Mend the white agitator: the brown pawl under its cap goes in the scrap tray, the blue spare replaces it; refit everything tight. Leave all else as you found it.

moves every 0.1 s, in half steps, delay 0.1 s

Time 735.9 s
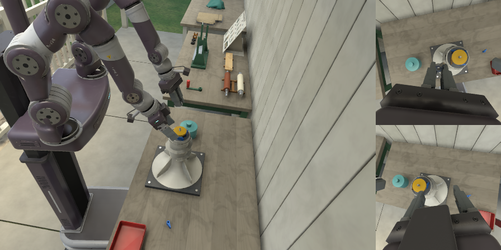C542 R503658419557581514524500403073e438550402 L507658460544589487453510412016e442551480

R501502546500486500500 L495492542495488480500
R500502549500486500500 L494490544495488480500
R499510553500484500500 L489492567499482484500
R501520559500484500500 L485492603500472487500
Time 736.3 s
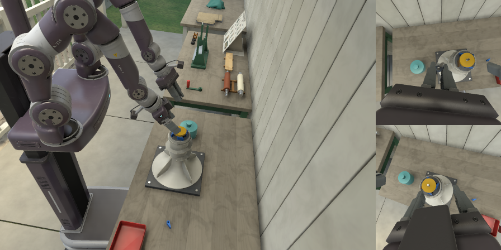C542 R504659429555581520534500406073e441552406 L507656469557581488462513408016e437551484

R501520546500488500500 L481496629500462494500
R498510524 L477502635501460497500e478500535
L477508618502464499500e495504529
L481516585503472501500e517504524
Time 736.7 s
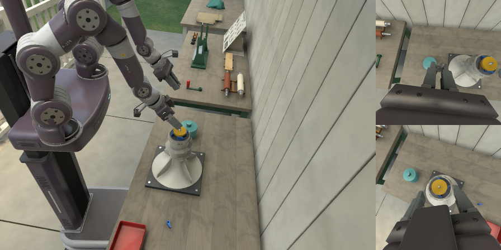C542 R504663437553581523540500408073e443554409 L503656494562579502487513402016e434551491

R499498496e503496503 L487514549503482501500e527500516
L495508521
hold
hold
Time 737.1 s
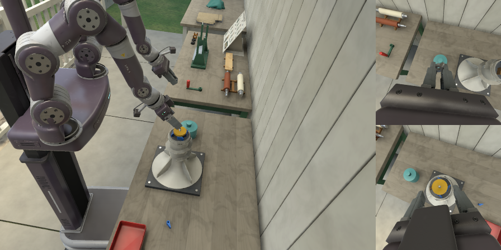C542 R504663436553581523540500408073e444554409 L501659503561579509497514401016e437551493

L497498499
hold
hold
R499498496 L499500498
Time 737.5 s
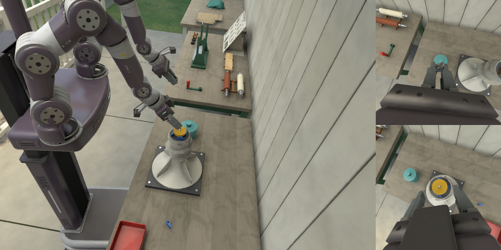C542 R504663436553581523540500408073e444554409 L501659503561579509497514401016e437551493

hold
L499498496
hold
hold
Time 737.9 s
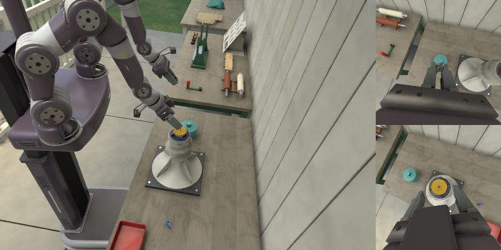C542 R504663436553581523540500408073e443554409 L501659503561579509497514401016e437551493

R505516502e505518502 Le487508498
R515534507
R520544510
R522542509
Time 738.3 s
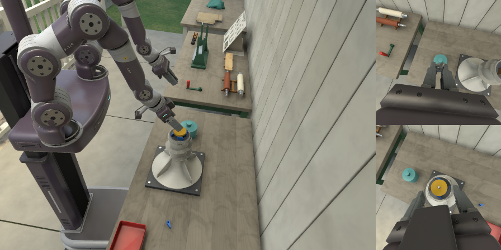C542 R506667437553581523540500408073e448559411 L501659503561579509497514401016e435551493

R520538508
R515530506
R510526505
R510522505
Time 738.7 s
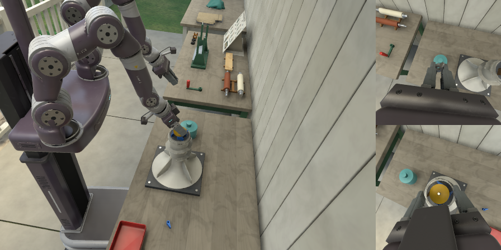C542 R511675439553582523540500408073e454565414 L501659503561579509497514401016e436552493

R505512502
hold
hold
R497498499500500500470
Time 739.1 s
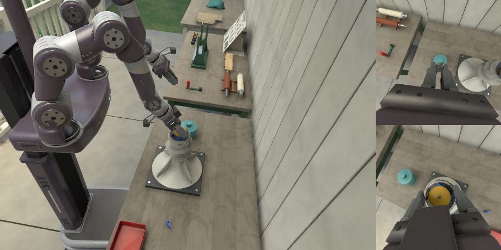C542 R512678439553581523540500408073e456567415 L501659503561579509497514401016e436552493

hold
hold
hold
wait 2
R497466499
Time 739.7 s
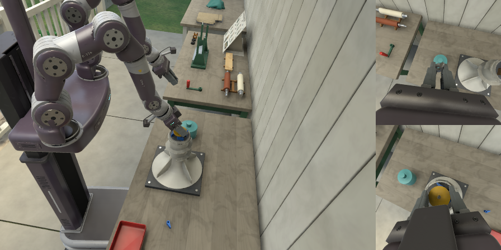C542 R512678439553582523540500408053e456567415 L501659503561579509497514401016e436552493

R499434496
R504424475500506500500
R510440448500514500500
R520484412500524500500
